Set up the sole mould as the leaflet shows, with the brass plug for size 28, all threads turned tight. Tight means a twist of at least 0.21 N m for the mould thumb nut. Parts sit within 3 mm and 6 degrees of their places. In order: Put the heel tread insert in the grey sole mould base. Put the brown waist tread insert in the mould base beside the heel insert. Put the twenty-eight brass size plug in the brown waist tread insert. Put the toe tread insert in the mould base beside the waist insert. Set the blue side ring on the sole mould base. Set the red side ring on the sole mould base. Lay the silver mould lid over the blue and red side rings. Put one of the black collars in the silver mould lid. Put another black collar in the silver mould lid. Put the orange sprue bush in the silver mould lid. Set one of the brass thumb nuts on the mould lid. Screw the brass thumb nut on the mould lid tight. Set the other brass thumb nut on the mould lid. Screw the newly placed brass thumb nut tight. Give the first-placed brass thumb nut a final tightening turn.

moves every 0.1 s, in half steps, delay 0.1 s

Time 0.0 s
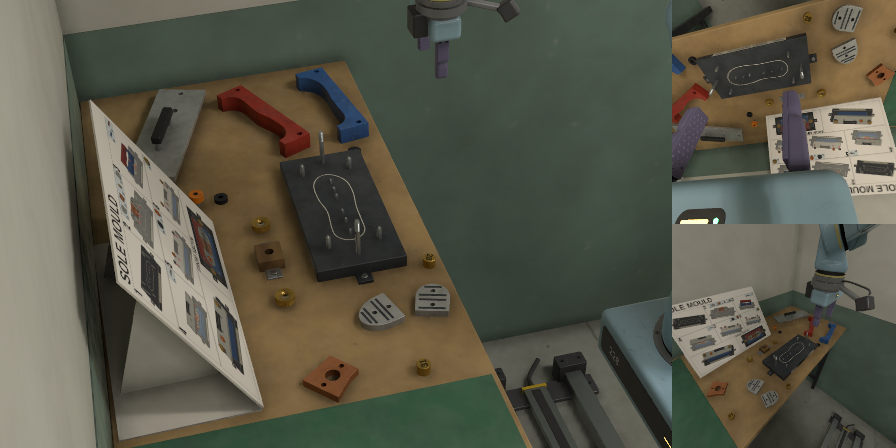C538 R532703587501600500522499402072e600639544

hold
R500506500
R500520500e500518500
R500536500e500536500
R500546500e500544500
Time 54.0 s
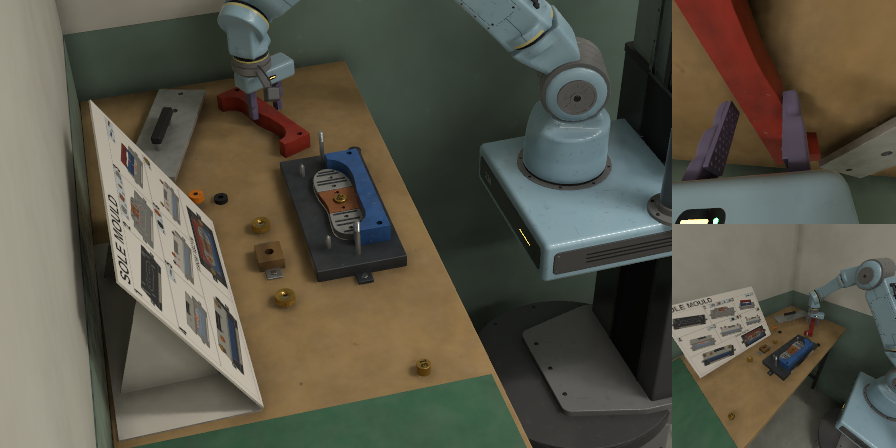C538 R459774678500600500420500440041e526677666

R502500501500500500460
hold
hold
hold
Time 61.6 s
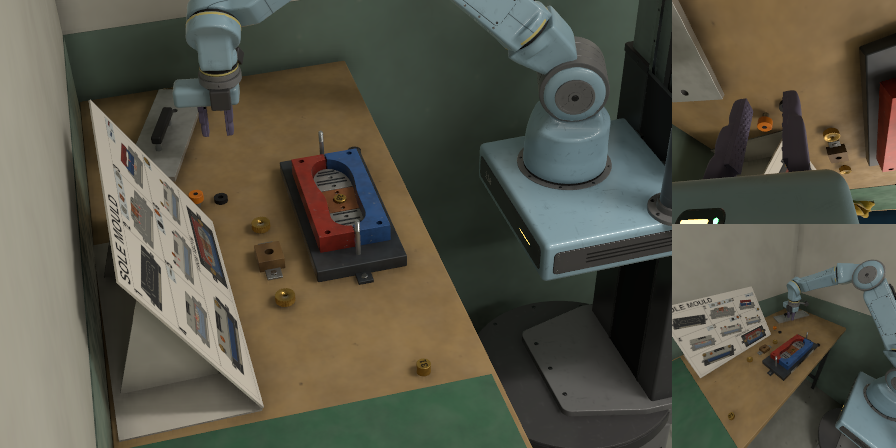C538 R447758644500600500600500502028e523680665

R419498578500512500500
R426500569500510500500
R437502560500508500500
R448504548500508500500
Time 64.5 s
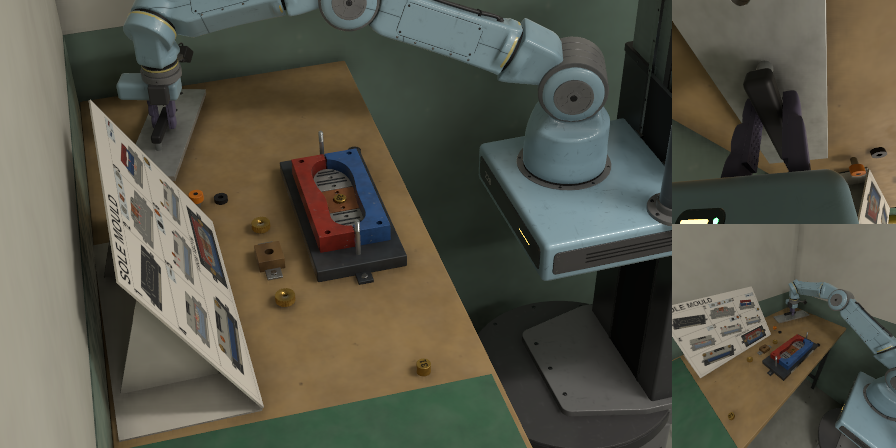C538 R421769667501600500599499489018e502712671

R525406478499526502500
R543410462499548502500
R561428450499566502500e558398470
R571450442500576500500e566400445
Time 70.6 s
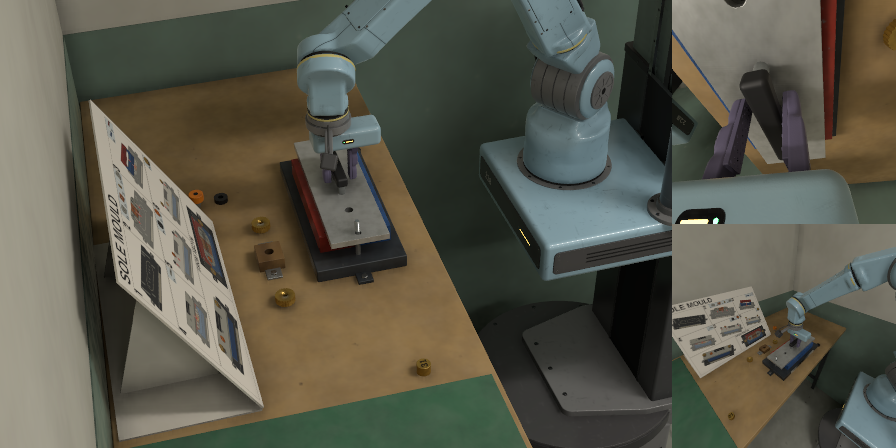C538 R493760608500600500402500478029e558663627

R502448509
R504440524500498500504
R511458561500492500500
R514484595500488500500
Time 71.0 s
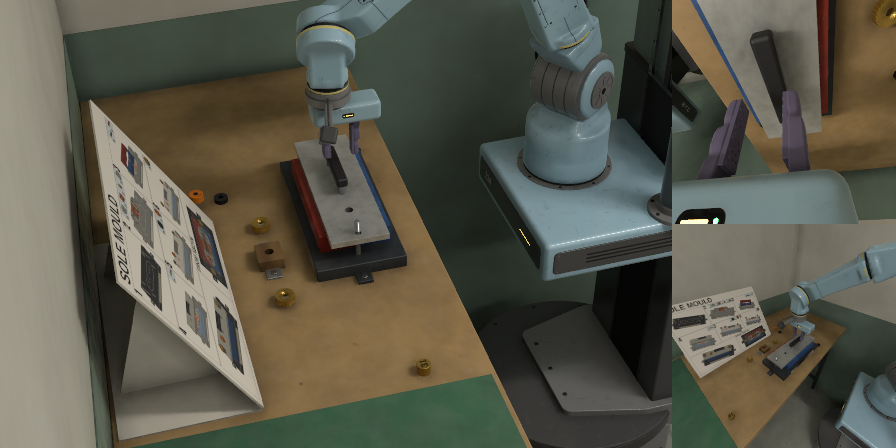C538 R493749612499600500403499477033e562659632

R516498612501488498500
R518506610501488498500
R518526604500488500500
R516544597502488501500
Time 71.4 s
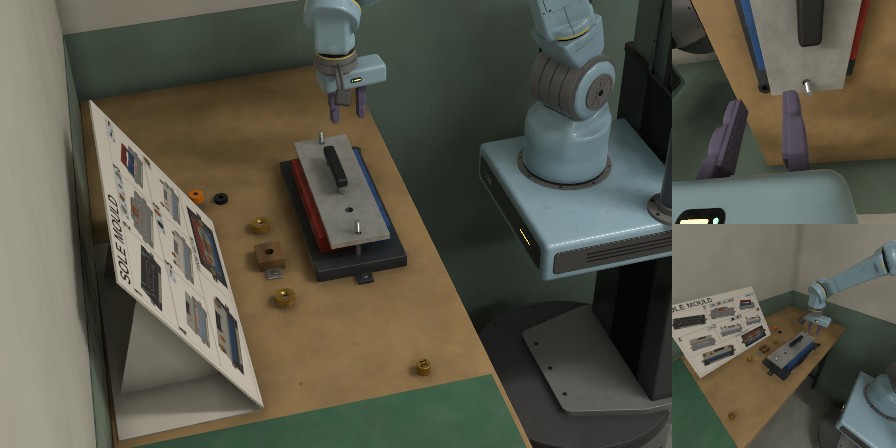C538 R497749635500600499405500468033e566655643

R510562571502492501500
R507572545502494501500
R504570524
R501560513
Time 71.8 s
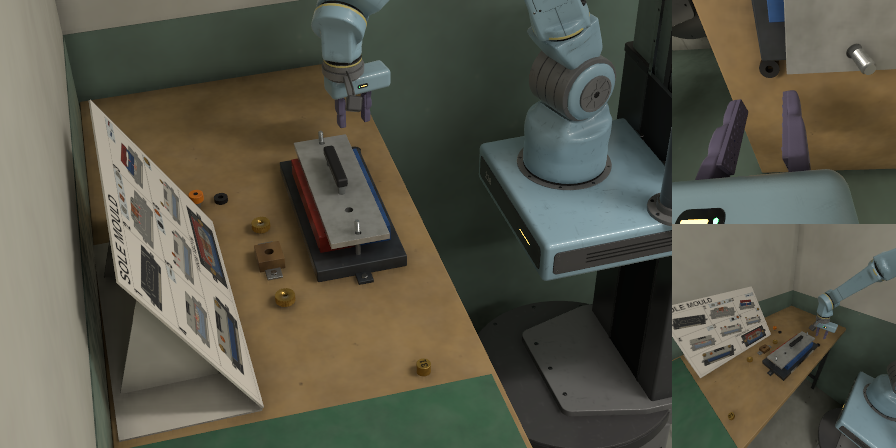C538 R499763649500600500408500462033e561656646

R499544504
R500530500
R500514500
R500504500
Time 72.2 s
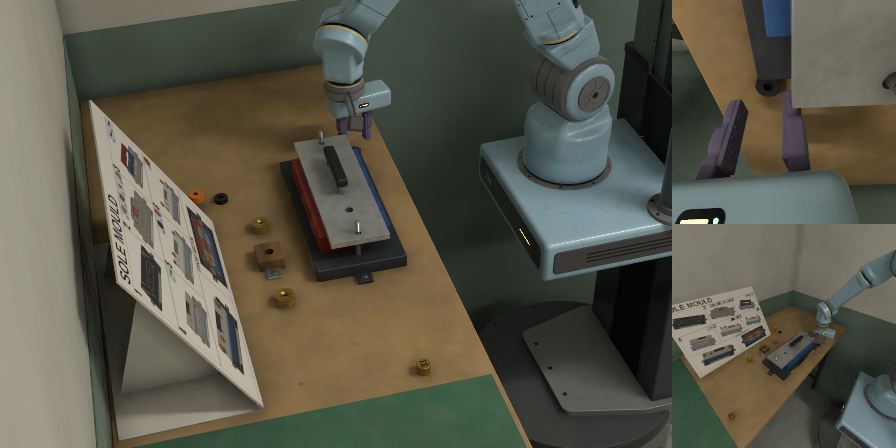C538 R499772650500600500408500462033e554659644

R500500500
hold
R500502500
R500508500
R500516500
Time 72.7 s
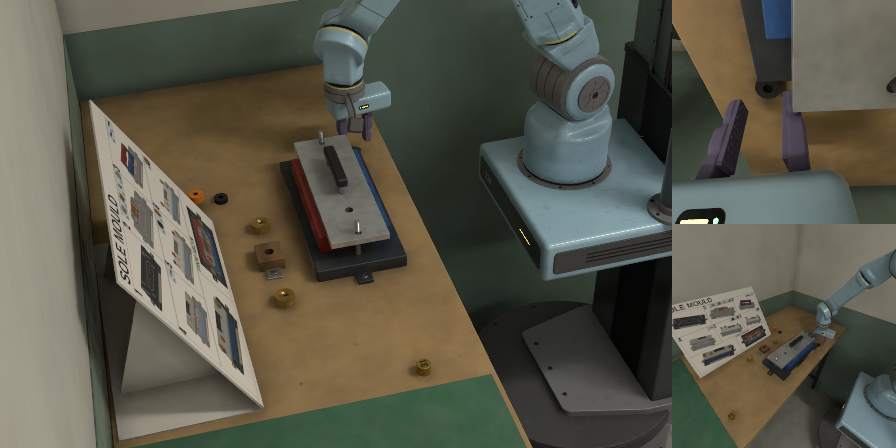C538 R499772650500600500408500462033e554660644

R500520500
R500522500
R502518501
R503510503
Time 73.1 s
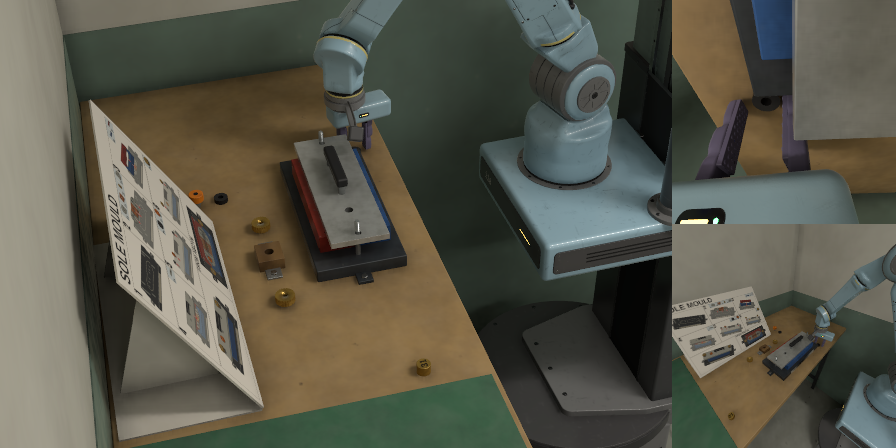C538 R499777650500600500407500462033e551661644

R505504503
R504502501
hold
hold
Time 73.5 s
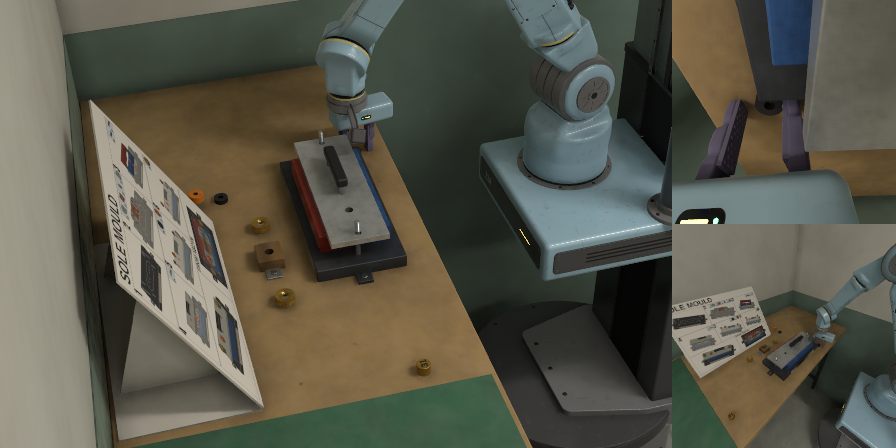C538 R500778651500600500408500462033e550662644

R500500500500500500467
hold
hold
hold
hold
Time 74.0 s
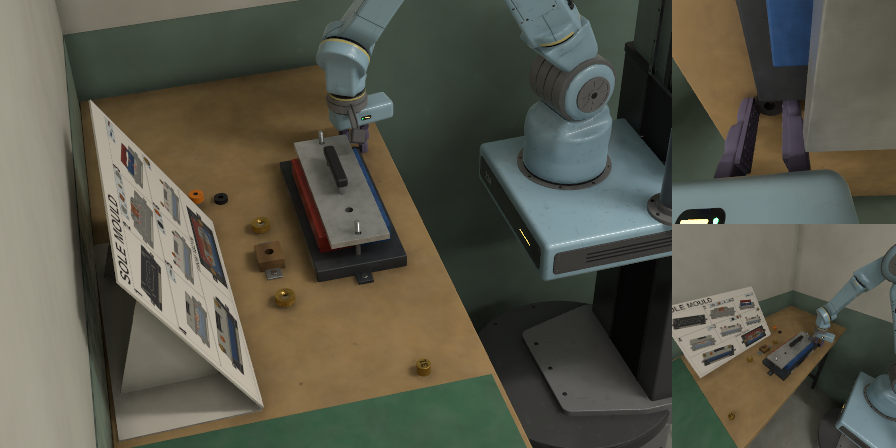C538 R500778651500600500408500462022e550662644

hold
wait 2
R500482500
R500460500
R501432498500496500500
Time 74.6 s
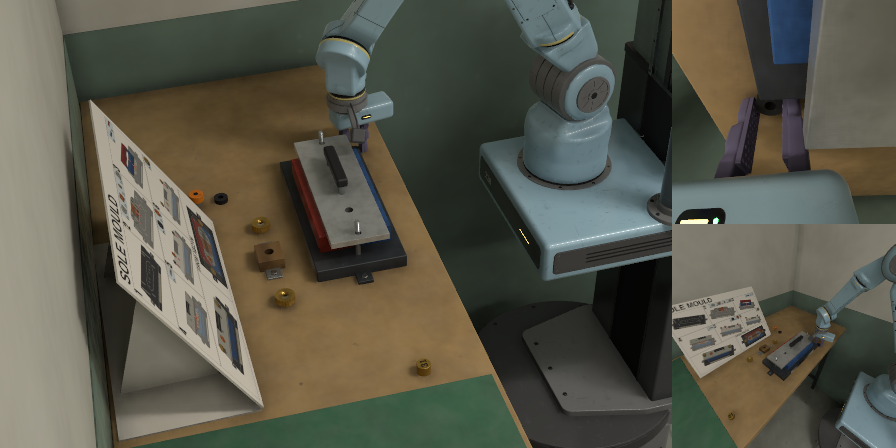C538 R500776650500600500407500462021e551661644

R496414493498488499500
R483406479500466500500
R470416463500440500500
R463448453502426501500
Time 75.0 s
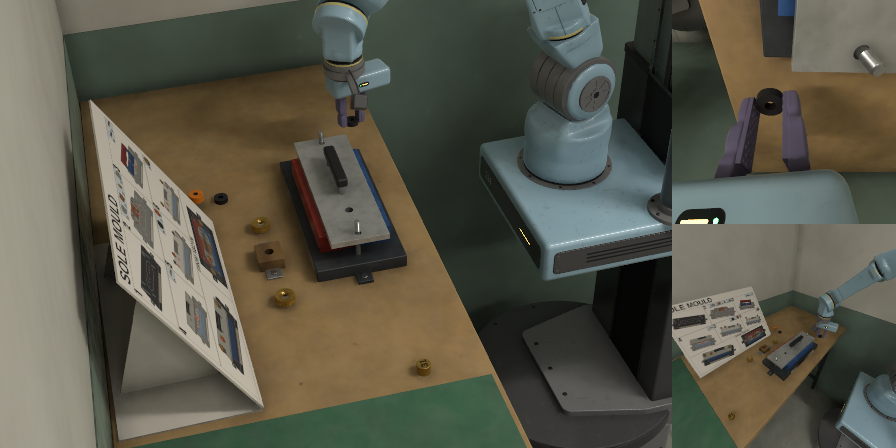C538 R499759648500600500413499451021e562656647

R463482453502422501500
R466502456500432500500
R472508466500446500500
R481514476500462500500
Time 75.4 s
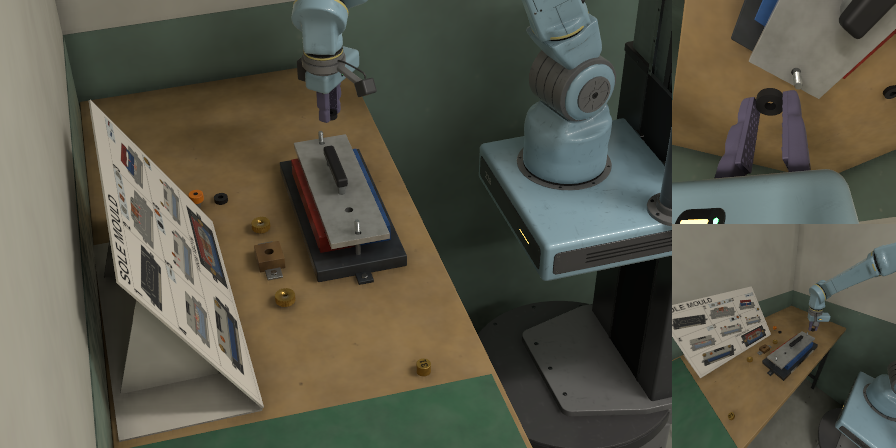C538 R491752639500600500452500413021e560657646

R489518487500478500500
R495510495500490500500
hold
R500500500
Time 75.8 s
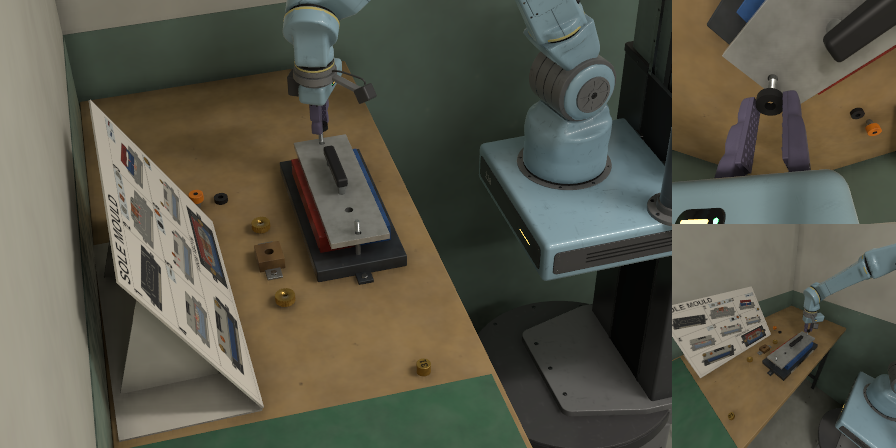C538 R488755635500600500470500405021e556659645

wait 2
R500504500
R500508500
R500510500
R500508500
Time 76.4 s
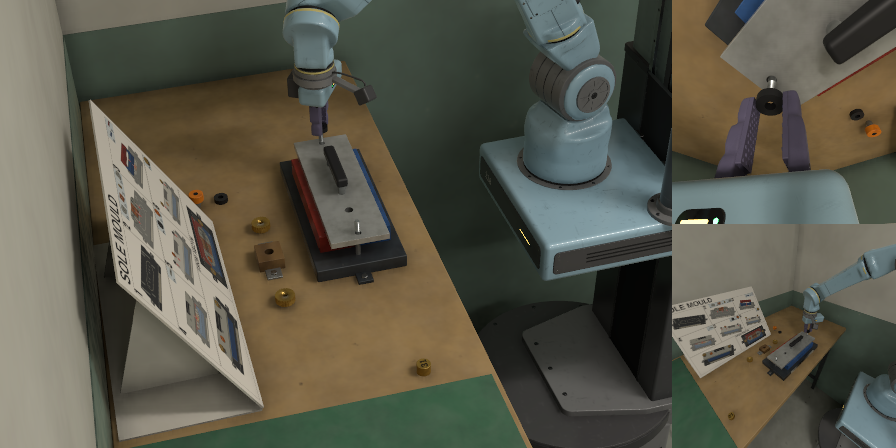C538 R488756635500600500470500405021e555659645

R499508502
R499510502
R500510500
R501510498
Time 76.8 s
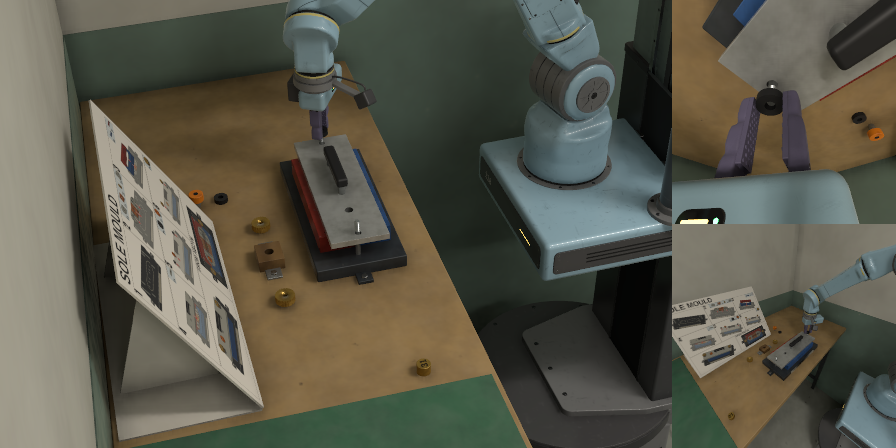C538 R488758635500600500470500405021e554659645

R500510500
R500510500
R500510500
R500510500
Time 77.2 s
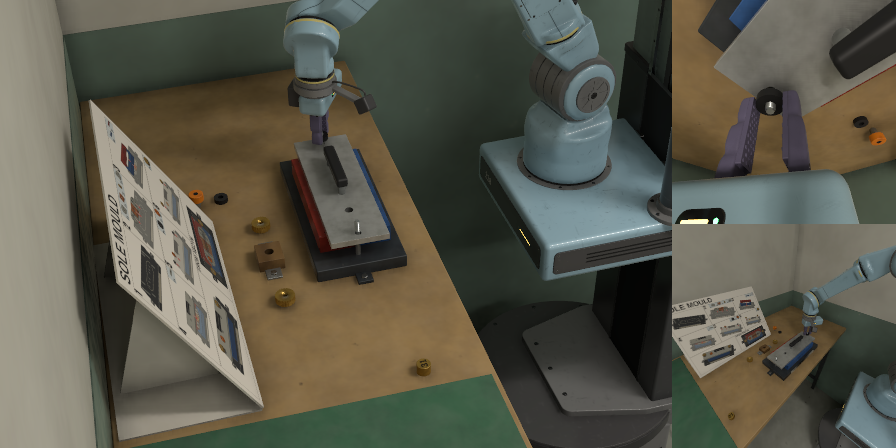C538 R488760635500600500470500405021e553660644

R500510500
R500508500
R500506500
hold
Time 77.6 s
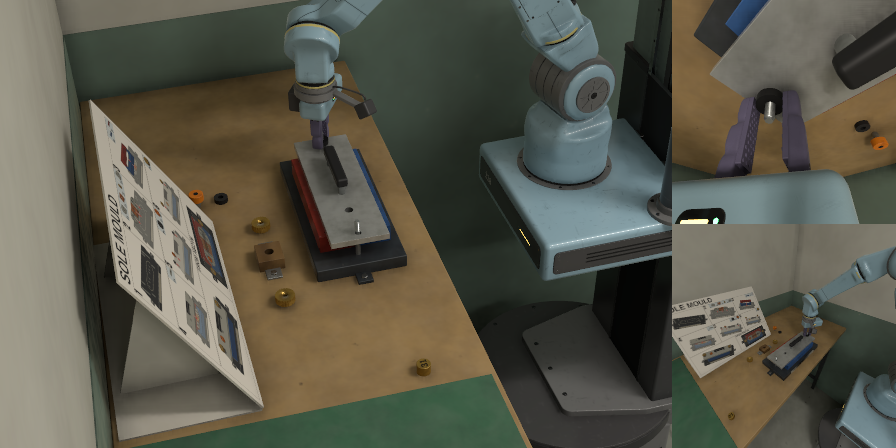C538 R488762635500600500470500405021e552661644

hold
R500502500500500500511
R500500500
hold
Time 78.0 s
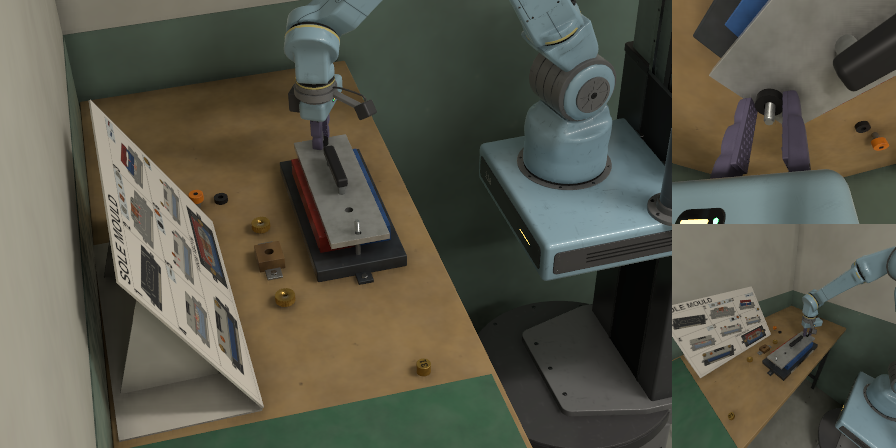C538 R488763635500600500470500405029e552661644

hold
hold
R497498495
R497490495
R499474496
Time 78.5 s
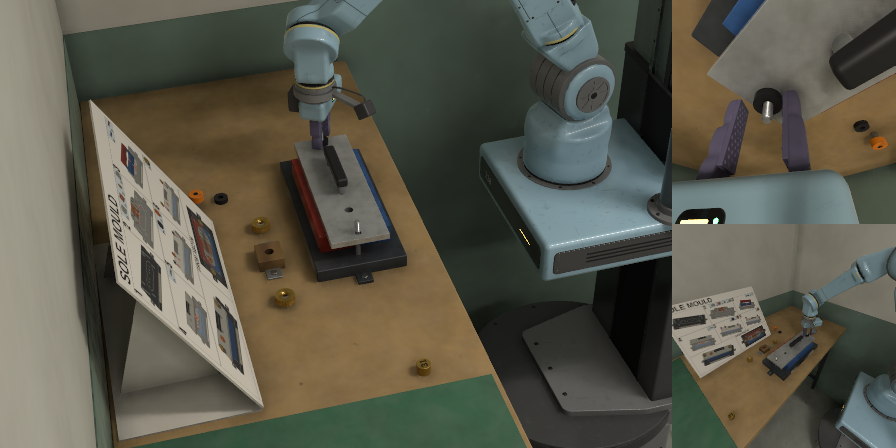C538 R488762634500600500470500405032e552661644

R485462494500492500500
R457458482500478500500
R425468470500464500500
R404484462500454500500
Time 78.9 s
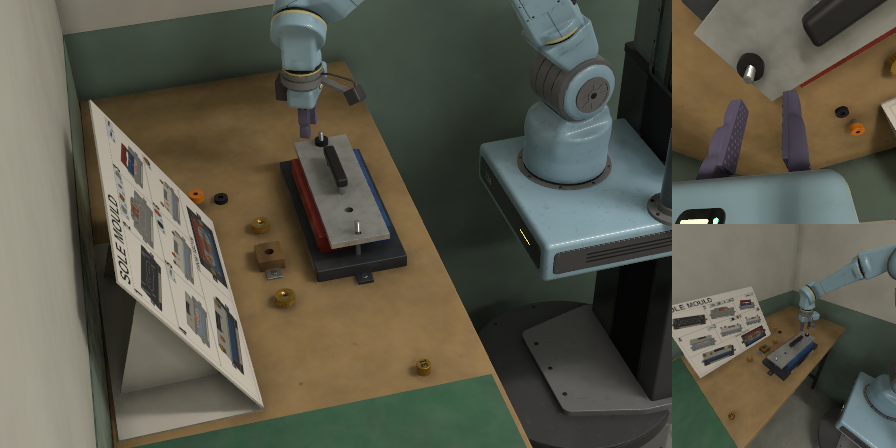C538 R481754632500600500481500402032e552660644

R395500458502448501500
R393514457502446501500
R403530460499450502500
R417552468499460502500
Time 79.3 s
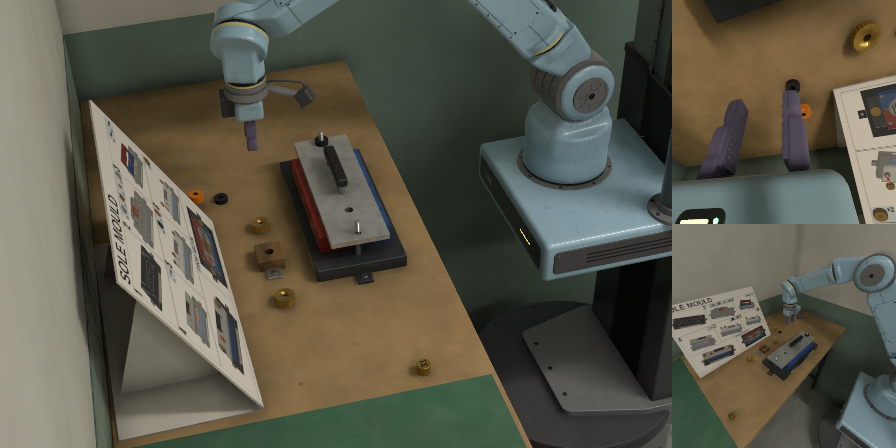C538 R459755622500600501520500402032e535672640

R444562477500472500500
R468564487500484500500
R485556494499492502500
R495540497
